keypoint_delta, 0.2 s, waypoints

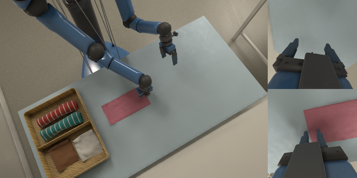R 8 1291 387, -4 100 -2, -87 -4 -49, 31. L 172 1175 582, 21 90 -37, -58 42 70, 94. Base. Camera 1318, -4 95 31, 100 4 0

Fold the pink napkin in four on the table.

R500503500 L500500500 B500500500
